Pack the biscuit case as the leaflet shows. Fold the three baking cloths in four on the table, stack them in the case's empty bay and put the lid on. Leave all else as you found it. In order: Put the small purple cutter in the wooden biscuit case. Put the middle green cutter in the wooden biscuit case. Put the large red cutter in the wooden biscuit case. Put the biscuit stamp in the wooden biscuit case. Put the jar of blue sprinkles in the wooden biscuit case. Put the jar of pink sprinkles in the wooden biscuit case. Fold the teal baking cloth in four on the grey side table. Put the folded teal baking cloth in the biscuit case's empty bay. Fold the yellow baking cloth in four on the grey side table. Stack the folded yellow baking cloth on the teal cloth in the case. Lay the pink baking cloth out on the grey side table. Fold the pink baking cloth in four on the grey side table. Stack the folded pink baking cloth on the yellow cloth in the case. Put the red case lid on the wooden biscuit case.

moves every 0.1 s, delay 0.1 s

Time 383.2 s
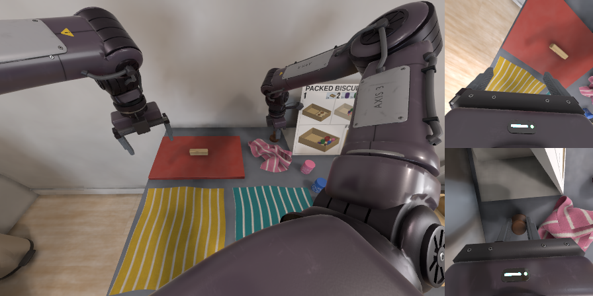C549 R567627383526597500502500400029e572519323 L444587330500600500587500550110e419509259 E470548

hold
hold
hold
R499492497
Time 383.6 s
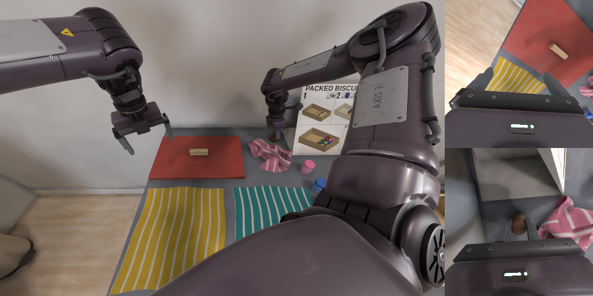C549 R567627384526597500502500400029e572519323 L444587330500600500587500550110e419509259 E470548

R498483496
R495470495
R494459493
R495457485500501500500e506482485
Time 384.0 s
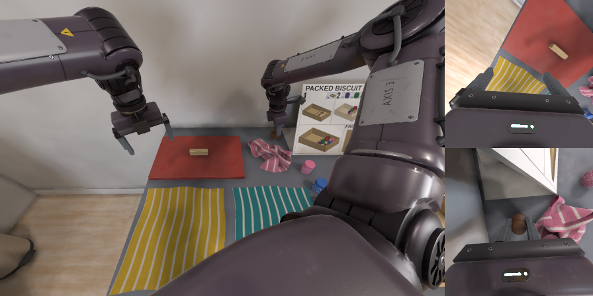C549 R565618382526597500502500400029e572515321 L444587330500600500587500550110e419509259 E470548

R498462474500503500500
R503475463500506500500
R507488455500509500500
R510496451500510500500e521492475
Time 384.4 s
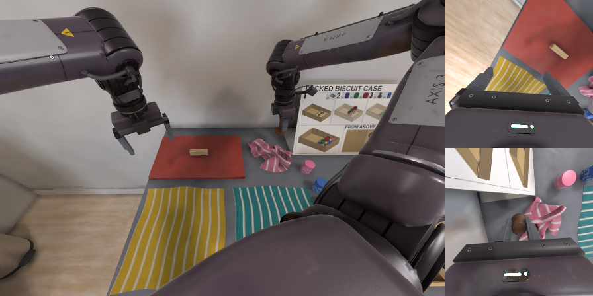C549 R566605370525597499495500400029e580507311 L444587330500600500587500550110e419509259 E470548

R514498452499510499500e518491474
R520498454499510499500e516489471
R525499459500510500500e516492470
R526499468500513500500
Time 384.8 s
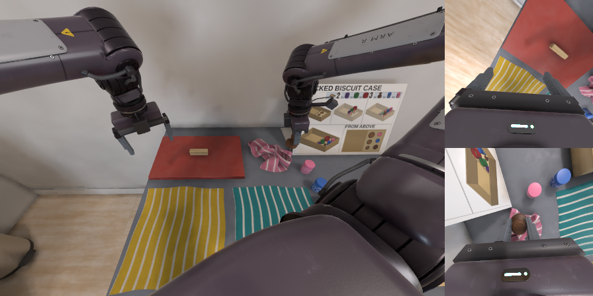C549 R573604350525597495480500402029e590504298 L444587330500600500587500550110e419509259 E470548

R525499476499515500500
R526499481499516500500
R528499483500516500500
R531499483500516499500
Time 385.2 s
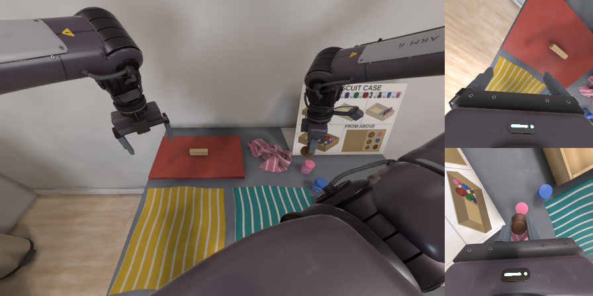C549 R584604340523597489459500409029e596503288 L444587330500600500587500550110e419509259 E470548

R533499484500517499500
R535499485500517500500
R536499486500516500500
R536499487500516499500
